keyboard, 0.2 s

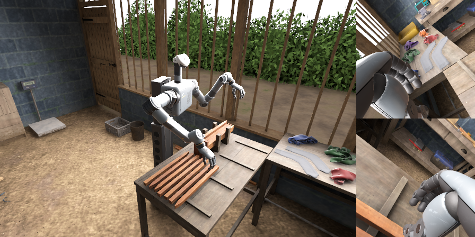R 208 881 1095, 0 100 0, 76 0 -65, 32, tips 16 23 123, 26 71 125, 6 70 124, -15 71 121. L 553 646 1762, 15 98 -12, -77 20 60, 32, tips 17 -23 123, 26 -71 125, 6 -71 124, -15 -72 121. Base. Camera 1815, 0 44 90, 100 0 0

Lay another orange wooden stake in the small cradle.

R> a31 f16 s38 x1
